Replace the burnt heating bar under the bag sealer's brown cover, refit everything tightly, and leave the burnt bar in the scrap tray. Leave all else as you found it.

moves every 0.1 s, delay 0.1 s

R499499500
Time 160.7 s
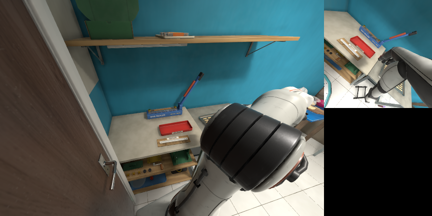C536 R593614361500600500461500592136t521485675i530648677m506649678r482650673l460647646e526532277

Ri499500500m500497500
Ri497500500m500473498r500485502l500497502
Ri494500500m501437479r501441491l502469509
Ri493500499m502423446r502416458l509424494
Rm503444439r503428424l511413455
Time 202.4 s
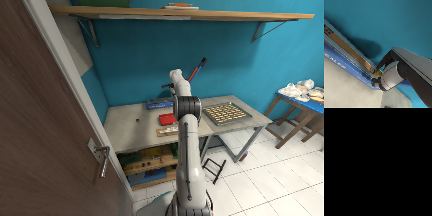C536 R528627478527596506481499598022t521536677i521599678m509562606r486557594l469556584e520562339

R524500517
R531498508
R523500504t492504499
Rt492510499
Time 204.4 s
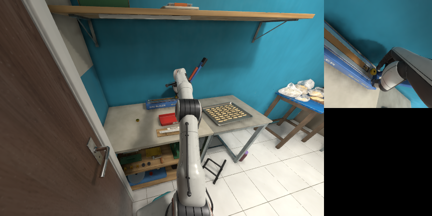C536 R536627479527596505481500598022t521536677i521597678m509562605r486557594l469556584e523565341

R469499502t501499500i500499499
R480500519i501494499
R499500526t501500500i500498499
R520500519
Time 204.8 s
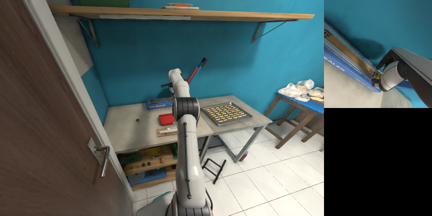C536 R527627480528596506481500598022t521536676i521598678m509562606r486557594l469556584e520565342

R532498505
R528499489
R514500477t493509499i500501501
R493498474t498503500
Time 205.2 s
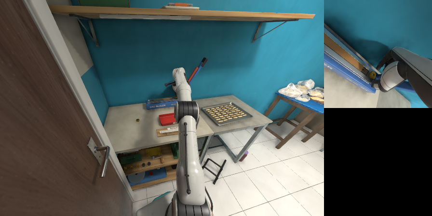C536 R536627483527596505481500598024t522534677i522597678m509562606r486557594l469556584e523570345

R474498482t500501500
R468499500t501499500
R478500518i500494499
R496499526
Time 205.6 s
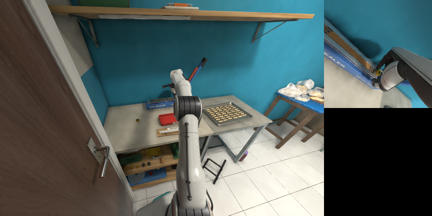C536 R528627477527596506481499598023t521537677i522599679m509562606r486557594l469556584e520561338

R518500519
R532499506
R529499490
R517500478t492509499
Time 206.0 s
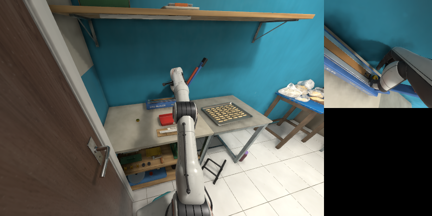C536 R533627485527596505481501598030t527529677i521597678m509562605r486557594l469556584e522573347

R495498475t498503500
R475498481t500501500
R468499497t501499500
R477499516i501495499
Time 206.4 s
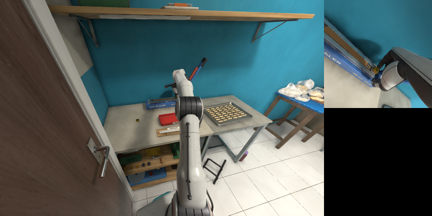C536 R532627477527596506481499598024t520536677i520602679m509562606r486557594l469556584e522561338

R494499526
R516500520
R532499508
R529498492
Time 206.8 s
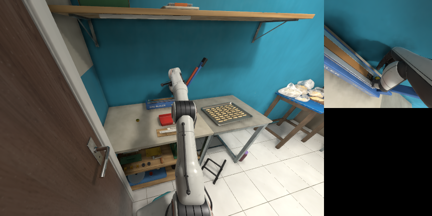C536 R527627484527596505481500598024t522534677i521597678m509562605r486557594l469556584e521572347

R517500479t494509499
R497498474t499503500
R477498480t500501500
R468499495
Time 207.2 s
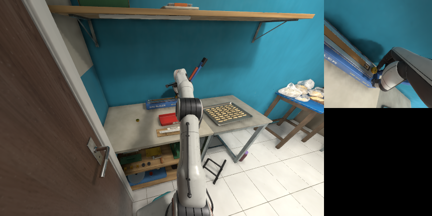C536 R536627478527596506481500598022t520536677i521597678m509562605r486557594l469556584e523563340

R477500514
R493499526
R514500521
R530499509
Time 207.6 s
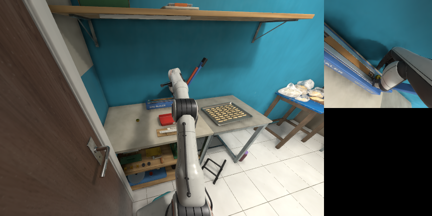C536 R527627483528596505481500598022t521536677i521598678m509562605r486557594l469556584e520569344

R530498493
R518500480t497509499
R499498474
R479497480t500501500
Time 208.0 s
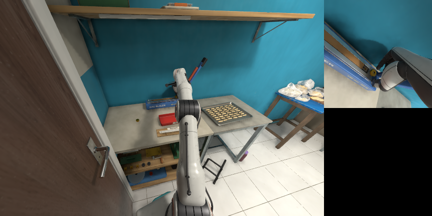C536 R536628481527596505481500598023t521535677i521598678m509562605r486557594l469556584e523567342

R468499493t500499500
R476500512
R490500526
R512500523
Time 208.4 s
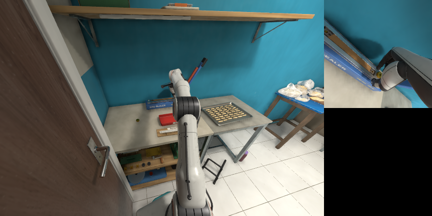C536 R527627479528596506481499598023t521536677i521598678m509562605r486557594l469556584e520563340

R529500512
R523498496
R503500485t493510499
R490498485t498506499
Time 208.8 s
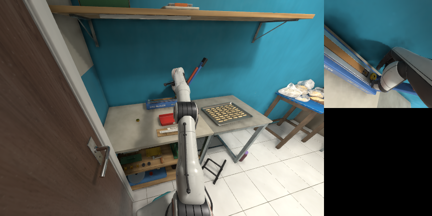C536 R534627484527596505481501598027t522532677i521598678m509562605r486557594l469556584e522572346

Rt500502500
R500499498t501499500
hold
Rt501502500i500498500
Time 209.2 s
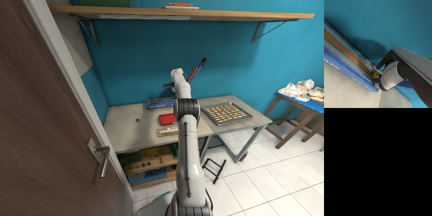C536 R531627481527596506481500598021t520537677i521598678m509562605r486557594l469556584e522566342

Rt500505500i500495500
Ri500495500
Rt500505500i500495500
Rt500505500i500494500
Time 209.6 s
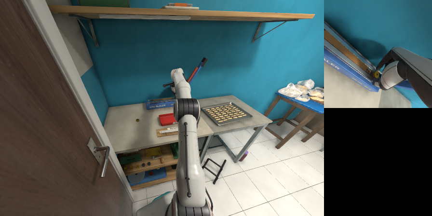C536 R531627481527596506481500598016t521540677i522594678m509562605r486557594l469556584e522566342

hold
R500499499t500499500i500494500
Ri500494500
Ri500497500
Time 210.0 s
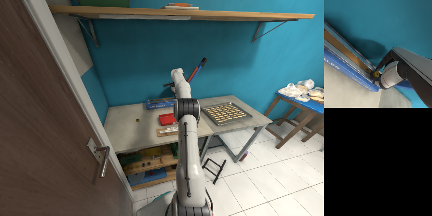C536 R532627481527596505481500598012t521542677i522588679m509562606r486557594l469556584e522566342

Rt501511498i501493498m500500498r500500499l501500499
Rt502520495i503486495m500500495r500500496l501500496
Rt503527492i504479492
Rt502524492m500500495r500500496l501501496
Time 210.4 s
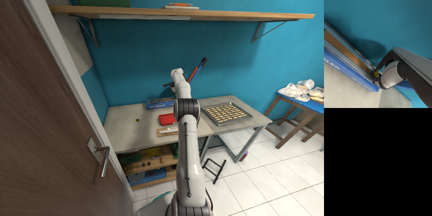C536 R532627481527596505481500598009t521544677i523586678m509562602r486557591l470556582e522566342

Rt503524493m500500495r500500496l501501496
Ri503479493r500500496
Rt505524493m500500496r500501496l500501497
Rm500500496r500501496l500501497
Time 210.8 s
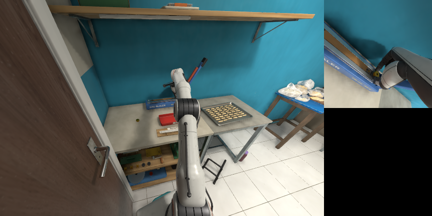C536 R532627481527596505481500598008t520544676i523585678m509562597r486557587l470557578e522566342

hold
R500497499m500500496r500501496l500501497
R500495499i502479492m500501496l500501497
R500494499
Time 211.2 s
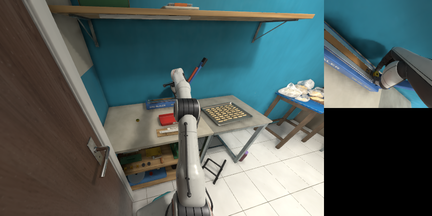C536 R532627481527596505481500598008t520545677i523586678m509562592r486558582l469558574e522566342

R500494499m500501497r499502498l500501499
R500495499
R500495499
R499494499t505524493r499502499
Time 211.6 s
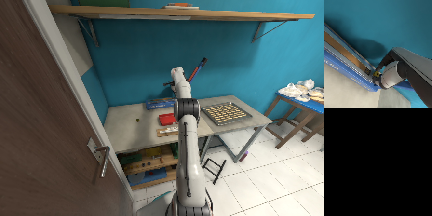C536 R532625481527596506481500598009t521544677i522586678m509564589r486559580l469560572e522566342

R499494499
hold
hold
hold
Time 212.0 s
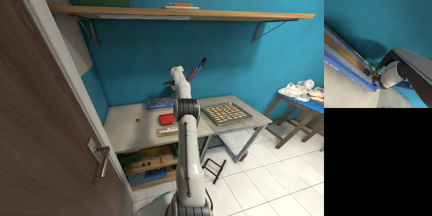C536 R531623481527596505481500598009t522544677i522586678m509563589r485561579l469560572e522566342

R498492496500498500500
R495488492500495500500
R491492486500492500500
R486501481500488500500
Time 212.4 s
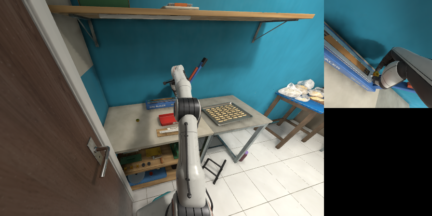C536 R530621479527596506477500597009t522545677i522586678m509563589r485561579l469560572e522564341

R483506477500485500500
R481507474500483501500
R481507473500483501500
R481507474500483501500
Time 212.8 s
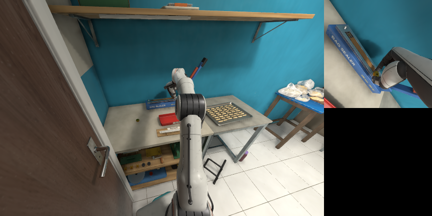C536 R523623471526596512457500590009t522545677i522586678m509563589r485561579l469560572e521555332

R481508474499482501500
R481509474499482501500
R481510474499483501500
R481514475499483501500
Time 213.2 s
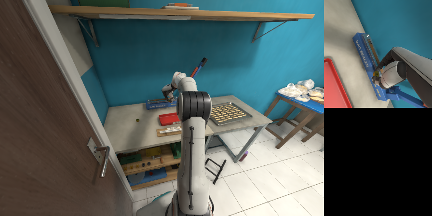C536 R514628459522596520433500574009t522545677i522586678m509563589r485561579l469560572e522548324

R482524477499484501500
R485534480499486501500
R490535487499491501500
R496529493499496501500
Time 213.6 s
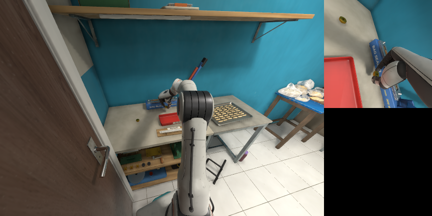C536 R506640450517596524418500558009t522545677i522586678m509563589r485561579l469560572e521546321

R499519497
R500511499
Rt503524493
hold
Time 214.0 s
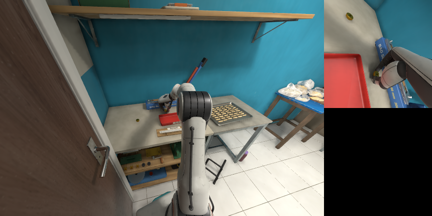C536 R506647450516596523417500556009t522545677i522586678m509563589r485561579l469560572e522548323

hold
Rt502512497i502489497
Rt501500500i500499500
Rt500499500i500501500
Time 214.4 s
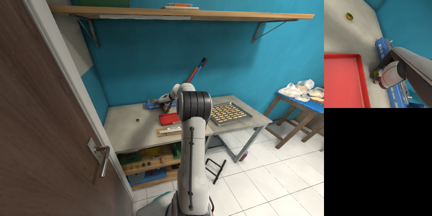C536 R506647450516596523417500556009t522544677i522586678m509563589r485561579l469560572e522548324

Rt500498500i499501500
Rt501498500i500502500
Rt501497500i500502500
Rt501491500i500509500m500499506r500498505l501497503
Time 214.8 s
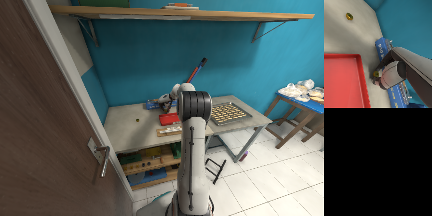C536 R506647450516596523417500556012t521542677i522589678m509563589r485561579l469560572e522548324

Rt500488499i499513499l500498504
Rt500489500i499513499m500499511r500498510l501497508
R500500499t500492500m500499506r500499507l500500505
Ri500500501m499500508r500500505l501500503
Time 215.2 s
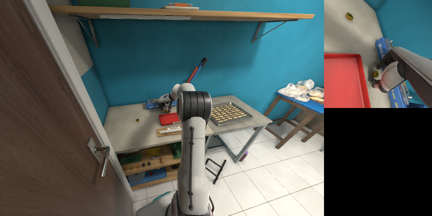C536 R506647449516596523417500556028t521532676i521602677m509562598r485558587l469556579e522548324

Rt500497500i500496500m500500503r500500503l501500502
Rt500499500i500496500m500500503r500500503l501500502
Rt500503500m500500504r500499504l501499504
Rt501508499i501494499m500500502r500499501l501499502
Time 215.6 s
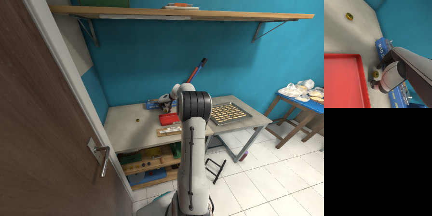C536 R506647449516596523417500556030t521530676i521600678m509561602r486558592l469557582e522548324

Rt501516497i502486497m500501497r500500496l501500498
Rt502522495i503479495m500500495r500500496
Rt501518496i502483496m500500495r500500496l501501496
Rt499490503i498512503m500500503r500500503l500500503
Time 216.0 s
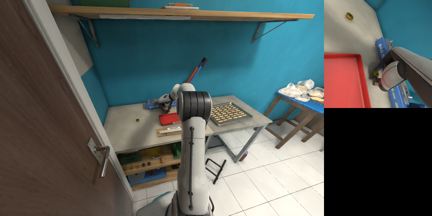C536 R506647449516596523417500556009t522544674i523587675m509562600r486557590l470556581e522548324

Rt499487503i497515503m500500503r500500503l500499504
Rt499486503i497516503
Rt500492501i499508501m499500503r500500502
Rt501496501
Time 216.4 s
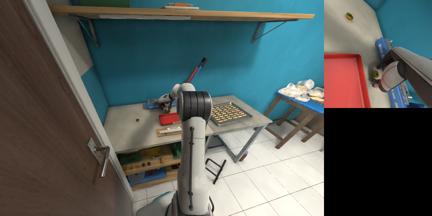C536 R506647450516596523417500556028t520533677i521602678m509562603r486557593l469555584e522548324

R500496499t501499501
R500487499i500499500
R500476499t500502500i500497500
R500467499t500503499i500496500
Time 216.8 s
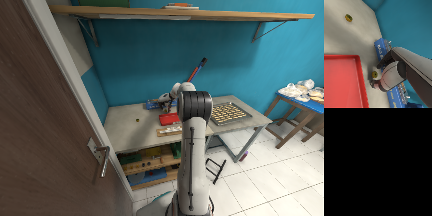C536 R506644449516596523417500556030t521531678i521603679m509561605r486557594l469555584e522547323

R500463499t500503499
R500462499
R500466499
R500473499
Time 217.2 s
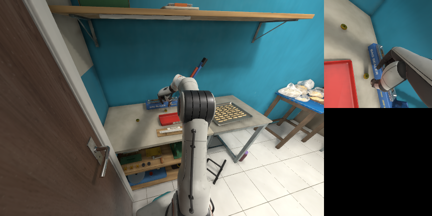C536 R506630449516596524417500556026t521534677i521600679m509561605r486557594l469555584e521545319

R500482499
hold
hold
hold
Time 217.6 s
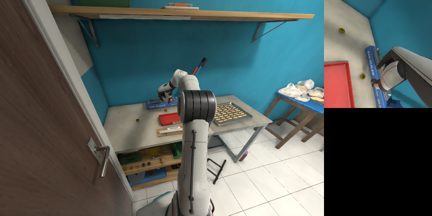C536 R506622449516596523417500556026t521534677i521600679m509561605r486557594l469555584e521544318

hold
Rt500499500i500501500m500500501
Rt500489502i501513502m500498513
Rt500475503i504529502m498515545
Rt500461500i508538500m497556567
Rt501467498i508529498m499583556
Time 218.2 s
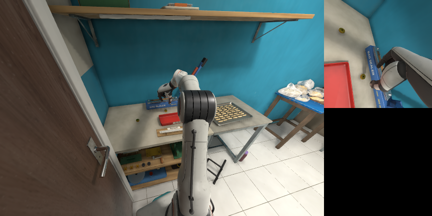C536 R506622449516596523417500556035t521528678i522608680m509560613r486557594l469555584e521544318

Rt500476496i508517497m502571526
Rt500487497i505509497m503535504
Ri503506498m502513499
hold
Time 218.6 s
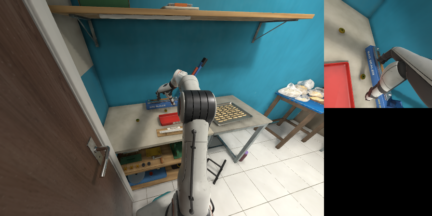C536 R506622449516596523417500556135t521487676i533643679m508644678r486557594l469555584e521544318

hold
R499499503499503501500t500505502i500497500m500493500
R498499508498507502500t500511501i500491500m500488500
R497500512498511503500t500512501i500492499m500488500
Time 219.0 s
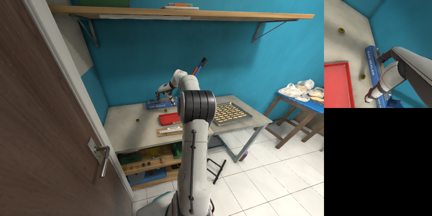C536 R506622449516596523418500557136t521484675i533645678m509649678r486557594l469555584e521545319

R496500515498513504500t500512500m500488500
R496499517498515505500i501495499m500488500
R496499518497516505500i501489500m500488500
R496500517497516504500t500502498i500488500m500488500
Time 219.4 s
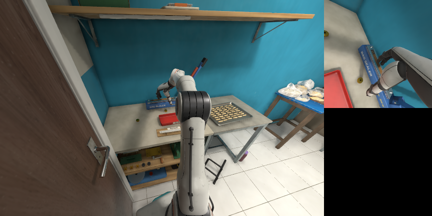C536 R504623455514598516429498570113t522500679i533635678m509633678r486557594l469555584e520548323

R495500518498516504500t500508500i500489500m500488500
R495499518498516505500t500513500i500488500m500488500
R496499518498516505500t500512500i500488500m500495500
R496500517498516504500t500511500i500495500m500495500
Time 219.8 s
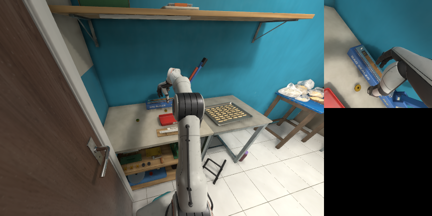C536 R502623464509599507451498587088t522508677i534619678m509615678r486557594l469555584e518553330

R496500517498515504500t500503500m500499500
R496500515498514504500t500504500i500497500m500495500r500500499l501500499
R497500512499511503500t500501500i500497500m500499500r500499500l501500500
R498499509500508502500t500505500r500499500
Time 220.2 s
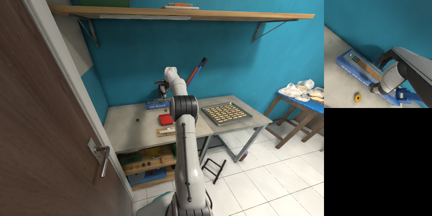C536 R500624471503600501473500596074t522517677i534613678m509611678r486557594l470555584e517560337

R499498505500505501500t500502500i500499500m501500500r500500501l500500501
Rt500510499i499495499m500495499r500501498l500500499
Rt500502500i500501500m501500500r500501500l500500501
R500499499i500501500m500501500
